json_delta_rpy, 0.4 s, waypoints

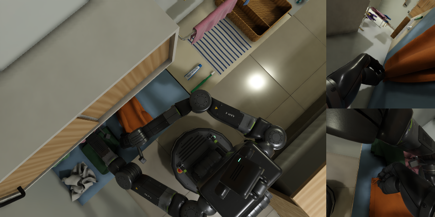R 450 243 36, -10 -18 -98, 46 86 -21, 0, tips 16 47 121, 24 58 126, 4 56 125, -12 51 122, -27 53 109. L 698 171 34, 32 -54 -78, -8 80 -59, 0, tips 17 -43 123, 21 -57 126, 4 -57 125, -12 -51 122, -28 -53 109. Base. Camera 373 100 1179, 9 -8 -99, -68 -73 0

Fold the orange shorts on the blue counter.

{"right": {"position": {"x": -0.2, "y": 0.1, "z": 0.1}, "thumb": {"thumb_x": -0.2, "thumb_y": -6.5, "thumb_z": 1.0}, "index": {"index_x": -2.9, "index_y": 0.6, "index_z": -2.0}, "middle": {"middle_x": 0.6, "middle_y": 5.0, "middle_z": -0.5}, "ring": {"ring_x": -0.5, "ring_y": 9.6, "ring_z": 0.0}, "little": {"little_x": -1.0, "little_y": 9.1, "little_z": 1.0}}, "left": {"position": {"x": 0.2, "y": -0.2, "z": 0.1}, "grip": 0.07, "thumb": {"thumb_x": -1.5, "thumb_y": 8.5, "thumb_z": 0.5}, "index": {"index_x": -0.6, "index_y": -4.0, "index_z": -1.0}, "middle": {"middle_x": 0.1, "middle_y": -6.0, "middle_z": -0.1}, "ring": {"ring_x": -0.5, "ring_y": -10.2, "ring_z": 0.5}, "little": {"little_x": 0.0, "little_y": -9.6, "little_z": 0.5}}}
